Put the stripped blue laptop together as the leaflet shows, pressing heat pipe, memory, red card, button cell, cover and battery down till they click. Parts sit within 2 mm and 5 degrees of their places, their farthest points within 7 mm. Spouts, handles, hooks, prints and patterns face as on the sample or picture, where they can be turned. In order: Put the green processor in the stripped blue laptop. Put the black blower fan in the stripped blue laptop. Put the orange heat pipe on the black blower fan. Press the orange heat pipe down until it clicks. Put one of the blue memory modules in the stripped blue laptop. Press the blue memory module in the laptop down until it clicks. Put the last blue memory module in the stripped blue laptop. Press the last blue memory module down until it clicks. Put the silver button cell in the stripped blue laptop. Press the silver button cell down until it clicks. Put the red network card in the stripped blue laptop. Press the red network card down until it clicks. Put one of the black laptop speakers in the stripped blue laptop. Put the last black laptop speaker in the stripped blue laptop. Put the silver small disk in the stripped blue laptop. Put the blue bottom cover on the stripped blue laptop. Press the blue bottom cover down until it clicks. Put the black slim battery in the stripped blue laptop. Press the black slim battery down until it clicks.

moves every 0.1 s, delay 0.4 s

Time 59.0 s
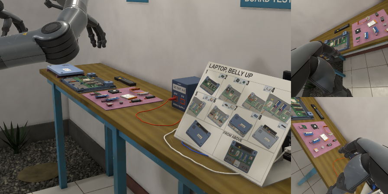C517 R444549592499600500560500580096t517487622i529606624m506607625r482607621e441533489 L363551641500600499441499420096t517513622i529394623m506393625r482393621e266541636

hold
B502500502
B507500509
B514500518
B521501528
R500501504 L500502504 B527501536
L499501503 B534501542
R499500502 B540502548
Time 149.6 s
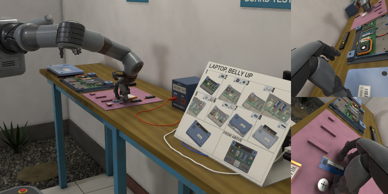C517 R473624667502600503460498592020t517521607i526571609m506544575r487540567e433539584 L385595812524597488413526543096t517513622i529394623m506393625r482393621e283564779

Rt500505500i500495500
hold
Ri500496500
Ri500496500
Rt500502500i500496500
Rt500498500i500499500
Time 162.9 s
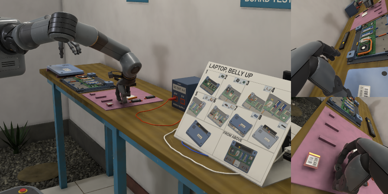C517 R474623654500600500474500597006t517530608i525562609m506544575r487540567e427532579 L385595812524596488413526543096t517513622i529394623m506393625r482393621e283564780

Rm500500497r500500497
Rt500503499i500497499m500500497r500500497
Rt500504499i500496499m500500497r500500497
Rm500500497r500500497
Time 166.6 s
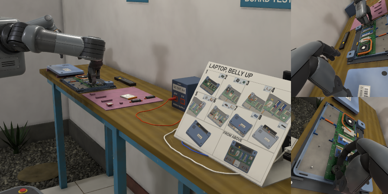C517 R431619726500600491477509597004t517530608i525558609m506544566r487541559e447557618 L385595812524596488413526543096t517513622i529394623m506393625r482393621e283564780

R500501500
hold
hold
R500501500501501501500
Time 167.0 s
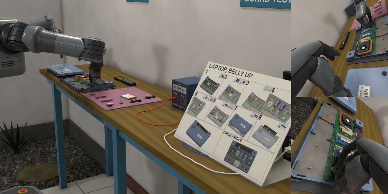C517 R432619727500600493480507598004t517530608i525558609m506544566r487541559e446558618 L385595812524596488413526543096t517513622i529394623m506393625r482393621e283564780

R500503499501502502500
R500504499
R500503500
R500502500
hold
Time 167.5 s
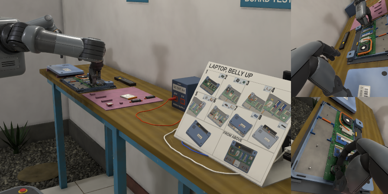C517 R432620727498600493481506598004t517530608i525558609m506544566r487541559e446558617 L385595812524596488413526543096t517513622i529394623m506393625r482393621e283564780

hold
Rt501502499i500498500
Rt500501500i500499500
Rt500499500i500501500
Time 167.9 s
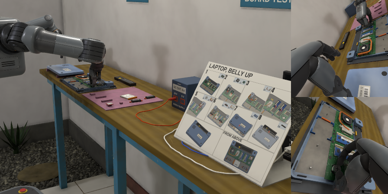C517 R432621727498600494482506598004t517530608i525558608m506544566r487541559e446559617 L385595812524596488413526543096t517513622i529394623m506393625r482393621e283564780

Rt500498500i500502500
Rt500497500i500503500
Rt500496500i500504500
Ri500505501
Rt500499500
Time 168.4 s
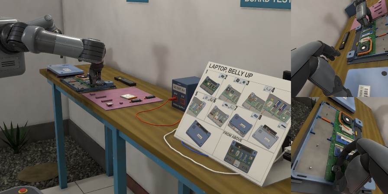C517 R432621727498600494482506598005t516530608i525558608m506544566r487541559e446559617 L385595812524596488413526543096t517513622i529394623m506393625r482393621e283564779

Ri500504501
Rt500501500
Ri500503502
hold
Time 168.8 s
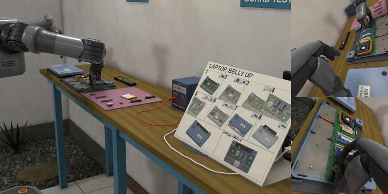C517 R432621727498600494482506598010t516526608i525562608m506544566r487541559e446559617 L385595812524596488413526543096t517513622i529394623m506393625r482393621e283564780

hold
R500493500t500494500i501509501m500500504r500499504
R500485500t501489501i502517500m500500506r500499505
R499479502501499500500t501485504i502518504m500500506r500499506
R497478504503499500500t500483511i501516512m500500505r500500505
R494484510507498501500t500485514i501509514m500500504
R492492516512496502500i500504510
